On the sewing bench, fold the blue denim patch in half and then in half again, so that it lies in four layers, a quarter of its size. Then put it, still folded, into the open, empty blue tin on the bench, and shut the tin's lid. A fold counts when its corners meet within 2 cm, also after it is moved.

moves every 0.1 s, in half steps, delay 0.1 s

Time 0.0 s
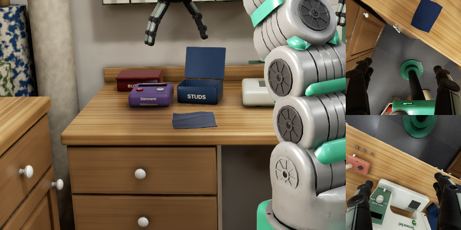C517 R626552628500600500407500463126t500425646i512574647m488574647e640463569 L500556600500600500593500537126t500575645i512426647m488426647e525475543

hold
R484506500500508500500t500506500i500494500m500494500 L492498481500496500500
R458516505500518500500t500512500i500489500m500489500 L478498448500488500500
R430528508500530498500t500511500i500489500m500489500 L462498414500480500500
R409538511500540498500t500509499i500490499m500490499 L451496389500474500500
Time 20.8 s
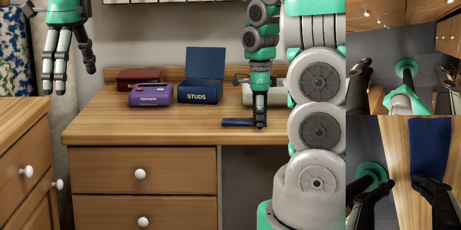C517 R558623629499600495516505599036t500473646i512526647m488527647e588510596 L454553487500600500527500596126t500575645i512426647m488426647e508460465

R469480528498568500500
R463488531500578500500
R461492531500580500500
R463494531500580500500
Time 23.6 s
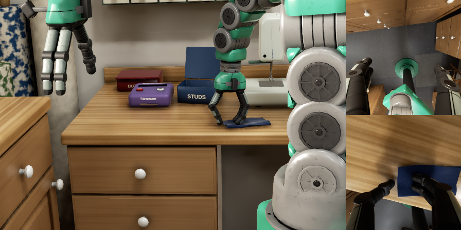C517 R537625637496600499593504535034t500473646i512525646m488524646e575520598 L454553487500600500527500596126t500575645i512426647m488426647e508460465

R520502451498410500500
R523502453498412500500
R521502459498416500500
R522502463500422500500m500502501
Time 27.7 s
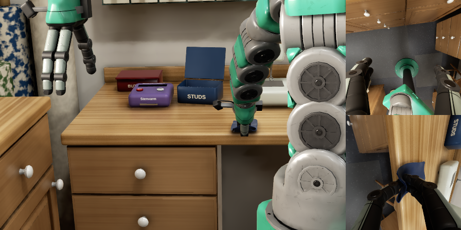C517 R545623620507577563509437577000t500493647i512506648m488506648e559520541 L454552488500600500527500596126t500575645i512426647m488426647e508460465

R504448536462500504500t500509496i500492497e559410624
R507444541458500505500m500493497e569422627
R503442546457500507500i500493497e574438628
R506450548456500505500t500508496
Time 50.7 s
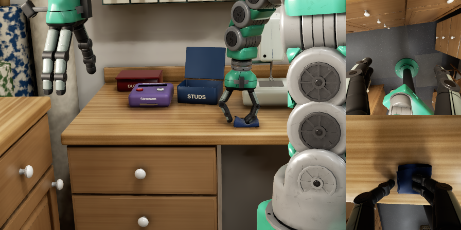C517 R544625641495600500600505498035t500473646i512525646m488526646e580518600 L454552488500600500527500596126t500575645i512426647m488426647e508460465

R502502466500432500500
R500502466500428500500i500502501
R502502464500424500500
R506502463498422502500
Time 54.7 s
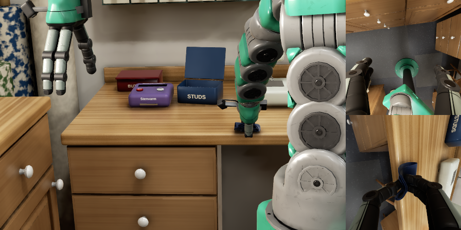C517 R548625619507575566508434574000t500492643i512508645m488509645e558526533 L454552488500600500527500596126t500575645i512426647m488426647e508460465

R500498500t500502500m500498500
R501478506t500501500i500498500
R500452516500498498500m500499500
R495434539502488496500t500501500
R485428558501476494500
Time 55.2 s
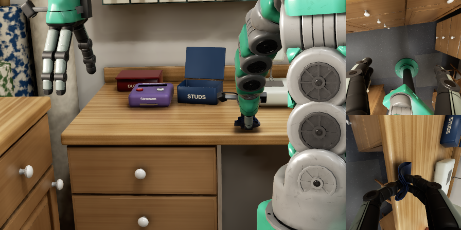C517 R548618621507575566507434575000t500491643i512508645m488509645e559522534 L454552488500600500527500596126t500575645i512426647m488426647e508460465

R477436575501462488500m500499500
R470446584500454486500t500501500
R468454588500450484500
R466456591500448484500
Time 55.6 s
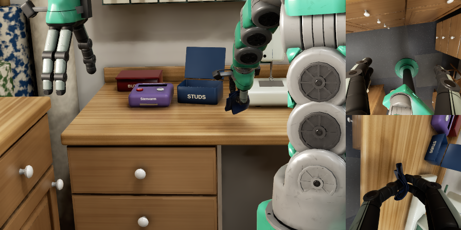C517 R542605637495575566481434573001t500491644i512508645m488509645e566510548 L454552488500600500527500596126t500575645i512426647m488426647e508460465

R465460593500446486500
R465464595502448486500
R465472597505452487500
R463480599509456491500
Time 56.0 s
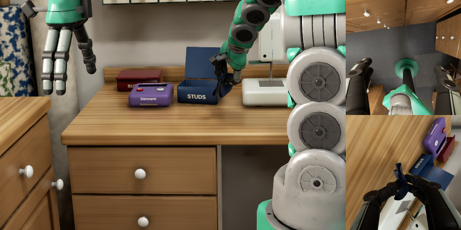C517 R533596659478576561446439557001t500491644i512508645m488509645e579503578 L454552488500600500527500596126t500575645i512426647m488426647e508460465

R467494599511460493500
R467494599511464493500e517544579
R467498595511466493500e506550570
R466498591511466493500e497556563
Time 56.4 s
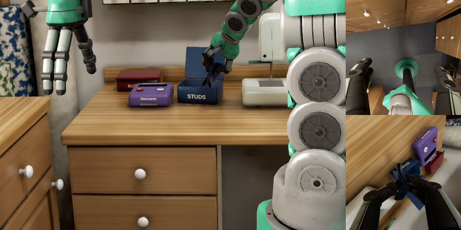C517 R528593679469574559431439539001t500491644i512508645m488509645e584509595 L454553488500600500527500596126t500575645i512426647m488426647e508460465

R461510595511458491500e498576573
R446528605509448491500e497604593 L500500500
R447520599507450493500e496602589
R463514595509458493500 L500500500
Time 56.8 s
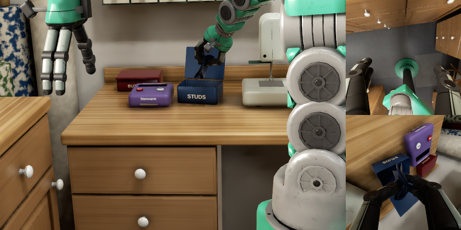C517 R520590692461573556423441523000t500491644i512508645m488509645e583517604 L454553487500600500527500596126t500575645i512426647m488426647e508460464

R488522590509466491500
R494514551507480495500
R496504515 L500500500
hold
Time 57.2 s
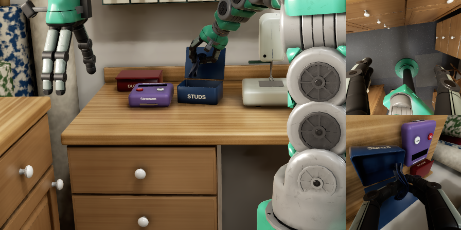C517 R517593705454572551418443506000t500491644i512508645m488509645e581533616 L454553487500600500527500596126t500575645i512426647m488426647e508460465

R500502498502500500500
L500500500
hold
hold
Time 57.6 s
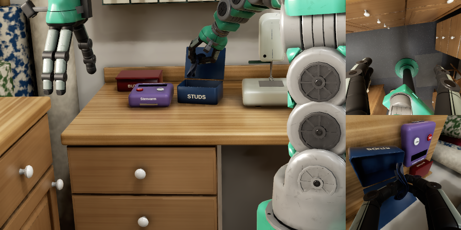C517 R517593705454572552418443505000t500491644i512508645m488509645e581533615 L454552488500600500527500596126t500575645i512426647m488426647e508460465

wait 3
R497520508
R496542515498502500500
R494562519
R492566517500502500500
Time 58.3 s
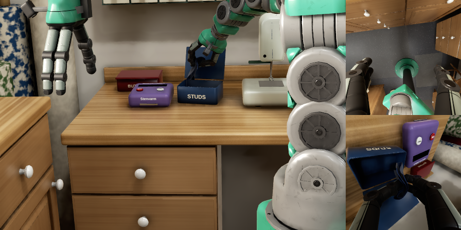C517 R516597707454572552418443506000t500491644i512508645m488509645e580537617 L454552488500600500527500596126t500575645i512426647m488426647e508460465

R492574515500502500500
R491570511
R498554504
R504536498i500499500
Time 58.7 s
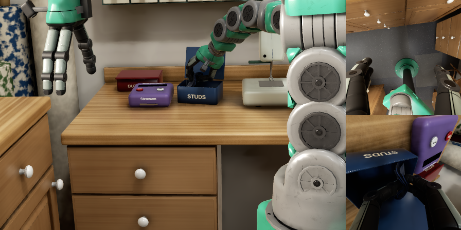C517 R514613710455573552418444507000t500491644i512508645m488509645e578553620 L454552488500600500527500596126t500575645i512426647m488426647e508460465

R506512497t500498500i500502500m500502500
R504504496t500493501i500507501m500506501
R502498498t500490501i500510501m500509501
R502496498t500491501m500508501
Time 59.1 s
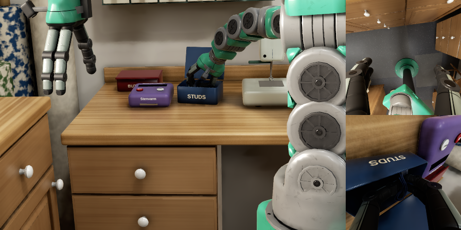C517 R515616709455572552418443507008t500487644i512512646m488512646e578552620 L454552488500600500527500596126t500575645i512426647m488426647e508460465

R502496498
R502496498
R502496498i500501500
R504494496
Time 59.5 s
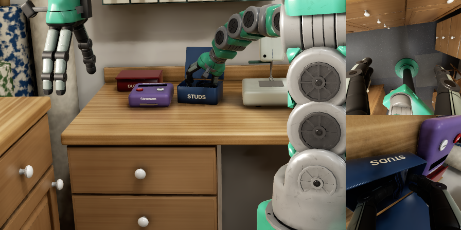C517 R516615709455572552418443507021t500480645i512518647m488519647e579550619 L454552488500600500527500596126t500575645i512426647m488426647e508460465

R507484491
R511470487
R514456484
R518454480
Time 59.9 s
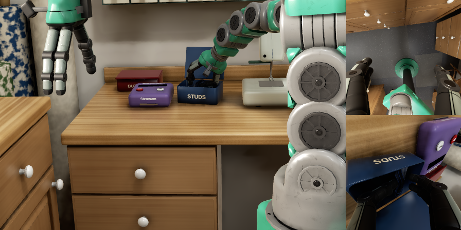C517 R517610707454572552418443507022t500480645i512519647m488519647e581542618 L454552488500600500527500596126t500575645i512426647m488426647e508460465

R520452478
R518450482502498498500t500497500i500503500m500503500
R513464490510488485500t500492500i500509500m500509500
R506470501523476473500t500486500i500514500m500514500
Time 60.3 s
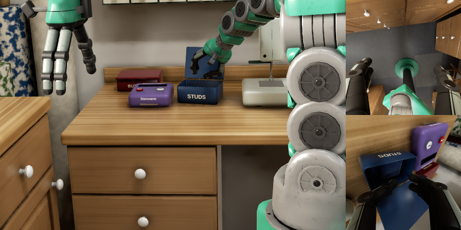C517 R521601703455572553417444505024t500478645i512520647m488520647e584531614 L454552488500600500527500596126t500575645i512426647m488426647e508460465

R505478507530468462500t500483500i500517500m500517500
R505478509535464458500t500482500i500518500m500518500
R505478509537462457500t500485500i500516500m500516500
R507480509535464458500t500490500
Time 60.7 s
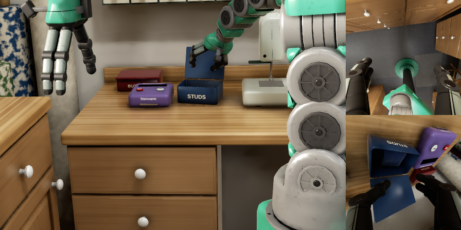C517 R522596705461570560408471474063t500459645i512539647m488539647e582527612 L454552487500600500527500596126t500575645i512426647m488426647e508460465

R509482511533464454500
R510480513533464452500
R508482515531466452500
R508484517530468450500
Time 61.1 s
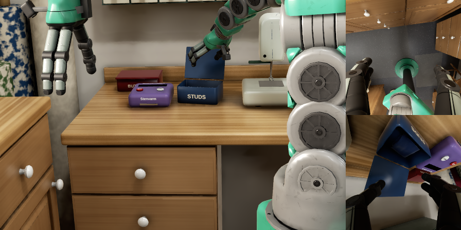C517 R524592707466567566413505450077t500452645i512547647m488547647e582526611 L454552488500600500527500596126t500575645i512426647m488426647e508460465

R510486519530468448500
R510488517528468450500
R508490515523472459500
R508492513519480470500
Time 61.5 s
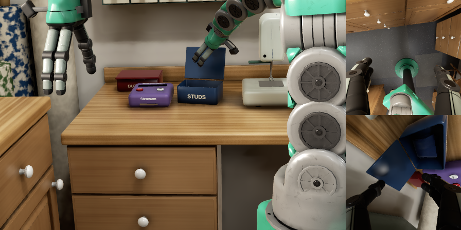C517 R526589711474562574440549437078t500452645i512547647m488547647e580528610 L454552487500600500527500596126t500575645i512426647m488426647e508460465

R503496506510490483500
hold
hold
R509498523500500502500
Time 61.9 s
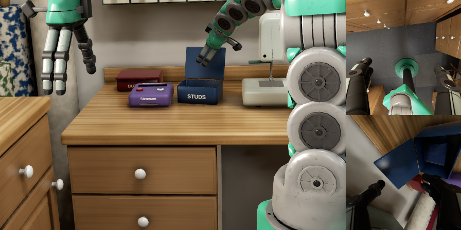C517 R527588712475560576450559437078t500452645i512547647m488547647e580529610 L454552488500600500527500596126t500575645i512426647m488426647e508460465

R517500544
R522516554498502502500
R516534546
R508546531500500502500
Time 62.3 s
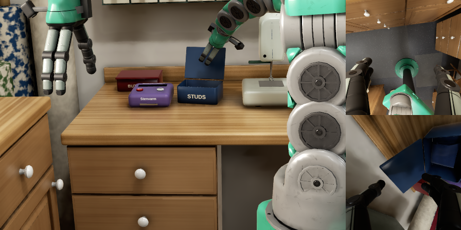C517 R530589721475561576449558437078t500452645i512547647m488547647e583537618 L454552488500600500527500596126t500575645i512426647m488426647e508460465

R503554510500500502500
R497526488500500502500
R491504473
R487486459496500500500
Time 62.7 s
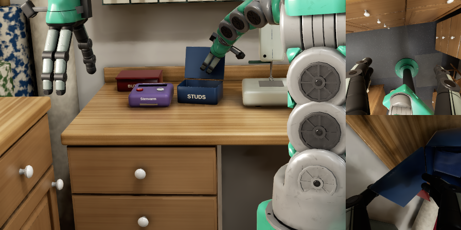C517 R531598722475561575449558436080t500450645i512547647m488547647e583541619 L454552488500600500527500596126t500575645i512426647m488426647e508460465

R484482454492498501500t500502500
R484484452488498501500
R484490450482496502500
R484490450478496503500
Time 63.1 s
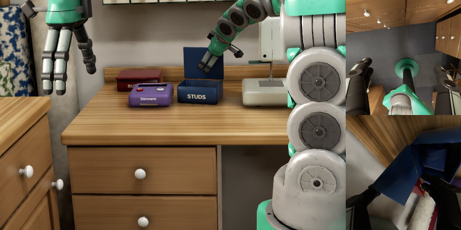C517 R528595713473564572449554433078t500452645i512547647m488547647e582533613 L454552488500600500527500596126t500575645i512426647m488426647e508460465

R484494450476494503500
R484502452474494503500t500500501
R484508452472494503500t500499500
R484512454472494505500
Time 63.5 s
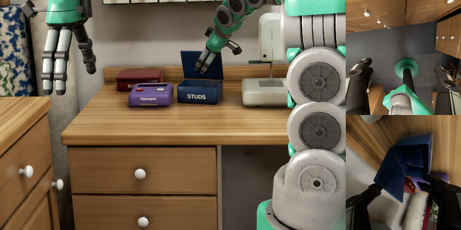C517 R524594701469575558451540423078t500452646i512547647m488547647e582525611 L454552488500600500527500596126t500575645i512426647m488426647e508460465

R487520455472494503500
R489528459470494504500t500501500
R489534461468492504500t500501500
R490538469472492505500e503530524
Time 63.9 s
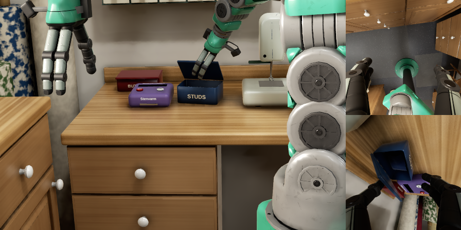C517 R522599691465584540453522414079t500451645i512547647m488547647e583527614 L454552488500600500527500596126t500575645i512426647m488426647e508460465

R493542475476494505500
R496538482484496502500
R499528490490498501500
R495516495
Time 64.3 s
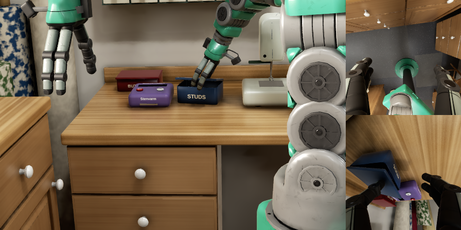C517 R521606686462588527456508410078t500451645i512547647m488547647e583532617 L454552488500600500527500596126t500575645i512426647m488426647e508460465

L500500500
hold
hold
hold
R500504500
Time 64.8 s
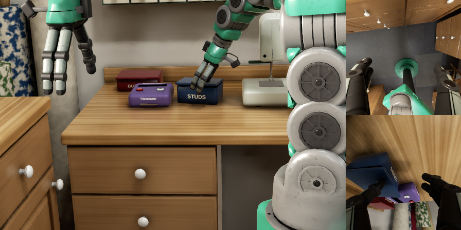C517 R520608686461589525457506410078t500451645i512547647m488547647e583533618 L454552488500600500527500596126t500575645i512426647m488426647e508460465

R500506500
R500506500
R500506500
R500506500
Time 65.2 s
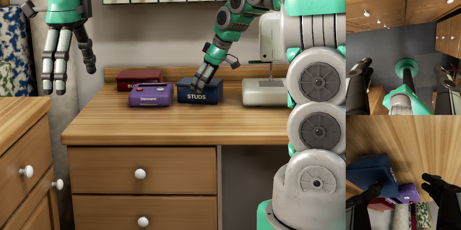C517 R520609686461589525457506410078t500451645i512547647m488547647e583534618 L454552488500600500527500596126t500575645i512426647m488426647e508460465

R500504500
R500504502
R500506502
R500508500
R500500500
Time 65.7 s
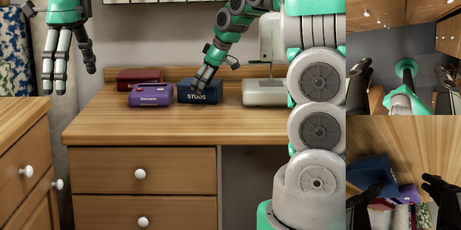C517 R520610686461589526457507410078t500452645i512547647m488547647e583534618 L454552488500600500527500596126t500575645i512426647m488426647e508460465

hold
hold
hold
hold
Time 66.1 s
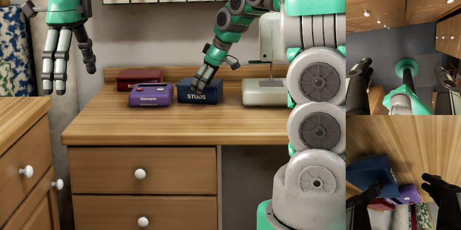C517 R520610686461589525457507410078t500452645i512547647m488547647e583534618 L454552488500600500527500596126t500575645i512426647m488426647e508460465

hold
R500474498t500494500i500506500m500506500
R499446494t500493500
R496426470t500495500
R493426442
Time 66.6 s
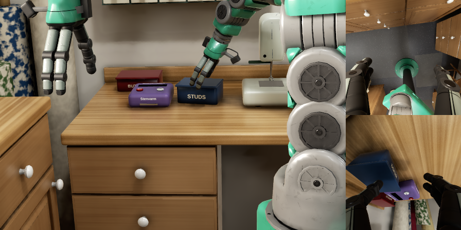C517 R520601683461589525456507410089t500446645i512552647m488552647e584527615 L454552488500600500527500596126t500575645i512426647m488426647e508460465

R489426421
R490438417
R491450427
R493464444
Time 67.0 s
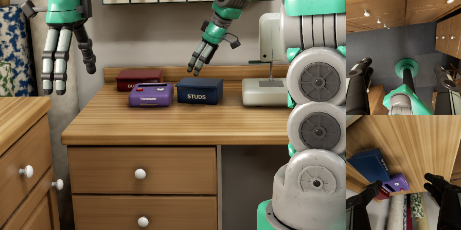C517 R518587667461588526456507410090t500446645i512553647m488553647e583509601 L454552488500600500527500596126t500575645i512426647m488426647e508460465

R495480470
hold
hold
hold
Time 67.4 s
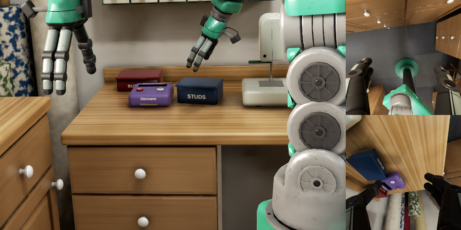C517 R518585663461589525457507410090t500446645i512553647m488553647e583506598 L454552488500600500527500596126t500575645i512426647m488426647e508460465

hold
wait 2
R500500498
hold
hold
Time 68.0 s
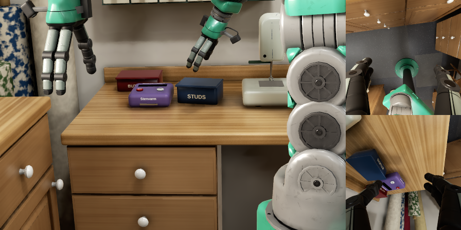C517 R518585663461589525457506410090t500446645i512553647m488553647e583506599 L454552488500600500527500596126t500575645i512426647m488426647e508460465

hold
hold
hold
hold
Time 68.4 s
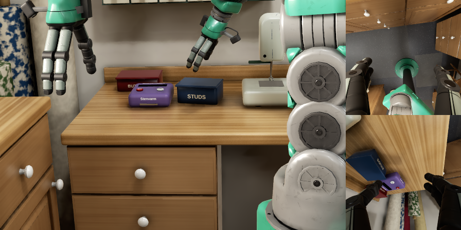C517 R518585663461589525457506410090t500446645i512553647m488553647e583506598 L454552488500600500527500596126t500575645i512426647m488426647e508460465

hold
hold
hold
hold
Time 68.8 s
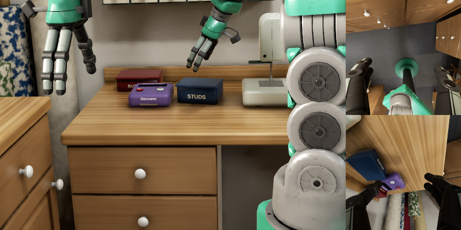C517 R518585663461589525457506410090t500446645i512553647m488553647e583506598 L454552488500600500527500596126t500575645i512426647m488426647e508460465

done
